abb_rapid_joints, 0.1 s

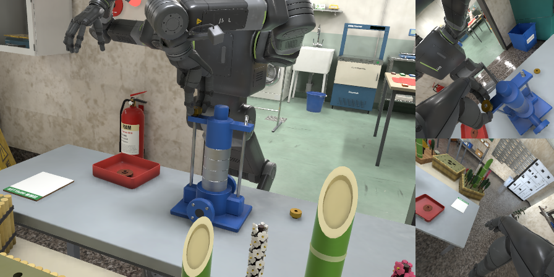R joints 118 96 -74 140 -86 92 -136, 292 -340 323, 0 0 -100, 100 0 0, 96, tips 15 -12 123, 21 106 124, 4 106 125, -13 107 122, -28 104 102. L joints 113 23 -115 63 136 -114 -142, 472 188 253, 0 0 -100, 100 -2 0, 23, tips 14 -27 125, 24 -64 125, 6 -64 126, -10 -43 56, -22 -41 51. Torso joints 275. Base. Camera 1184 612 455, -83 -45 -31, -50 86 7
T_ROB_R: MoveAbsJ [118.2,96.1,-74.1,140.2,-86.0,91.6,-135.7], vmax, fine, tool0;
T_ROB_R: g_MoveTo 96.0;
T_ROB_R: Set_thumb [15.0,-12.1,123.1];
T_ROB_R: Set_index [21.1,105.6,124.2];
T_ROB_R: Set_middle [4.0,106.3,125.3];
T_ROB_R: Set_ring [-12.5,106.7,121.6];
T_ROB_R: Set_little [-28.1,104.4,102.2];
T_ROB_L: MoveAbsJ [113.1,22.5,-114.9,63.1,136.1,-114.4,-142.2], vmax, fine, tool0;
T_ROB_L: g_MoveTo 22.6;
T_ROB_L: Set_thumb [13.9,-26.6,124.7];
T_ROB_L: Set_index [23.9,-64.4,125.2];
T_ROB_L: Set_middle [5.9,-63.9,125.6];
T_ROB_L: Set_ring [-9.8,-42.6,56.1];
T_ROB_L: Set_little [-21.7,-41.3,51.0];
Set_torso [275.2];
Set_base [0.0,0.0,0.0];

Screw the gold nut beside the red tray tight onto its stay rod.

T_ROB_R: MoveAbsJ [118.2,96.0,-74.0,140.3,-86.0,91.7,-135.6], vmax, fine, tool0;
T_ROB_R: Set_thumb [14.9,-12.0,123.1];
T_ROB_L: MoveAbsJ [114.1,26.6,-116.4,64.2,143.5,-107.0,-126.0], vmax, fine, tool0;
T_ROB_L: g_MoveTo 25.4;
T_ROB_L: Set_thumb [14.5,-25.2,124.6];
T_ROB_L: Set_index [24.0,-67.5,125.2];
T_ROB_L: Set_middle [5.9,-66.3,125.5];
T_ROB_L: Set_ring [-9.9,-42.8,56.0];
T_ROB_L: Set_little [-21.4,-41.4,50.9];
